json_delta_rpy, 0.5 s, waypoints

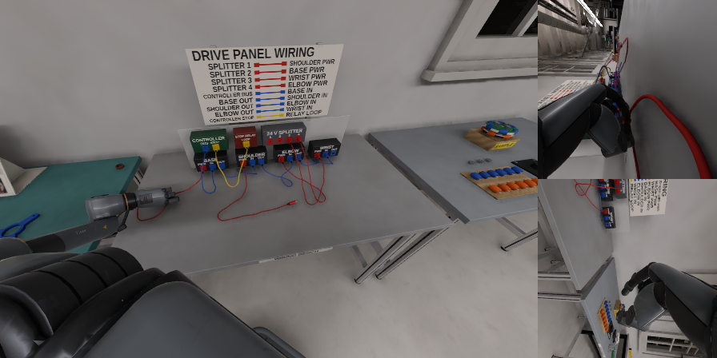R 523 -391 283, 66 -41 -63, 64 75 19, 17, tips 16 23 123, 26 69 125, 6 44 75, -13 40 67. L 342 644 16, 73 28 -63, -50 84 -20, 1, tips 16 -34 106, 25 -59 108, 6 -45 64, -14 -42 57. Base. Head 30 44. Camera 122 42 597, 62 36 -70, 50 -86 0

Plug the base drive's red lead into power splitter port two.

{"right": {"position": {"x": -0.4, "y": -0.9, "z": -0.1}, "rotation": {"roll": 0.1, "pitch": 0.0, "yaw": 0.0}, "thumb": {"thumb_x": 0.1, "thumb_y": 0.1, "thumb_z": 0.0}, "index": {"index_x": 0.1, "index_y": 0.0, "index_z": 0.0}, "middle": {"middle_x": 0.0, "middle_y": -0.1, "middle_z": 0.0}, "ring": {"ring_x": -0.1, "ring_y": 0.0, "ring_z": 0.1}}, "left": {"position": {"x": -27.1, "y": -83.8, "z": 44.3}, "rotation": {"roll": -0.3, "pitch": 0.1, "yaw": 1.1}, "grip": 0.00, "thumb": {"thumb_x": 2.0, "thumb_y": -7.2, "thumb_z": -2.3}, "index": {"index_x": -1.0, "index_y": 8.0, "index_z": -4.1}, "middle": {"middle_x": 0.0, "middle_y": 0.2, "middle_z": -1.3}, "ring": {"ring_x": 0.0, "ring_y": -0.8, "ring_z": -1.0}}, "head": {"pan": -0.1, "tilt": 0.0}}
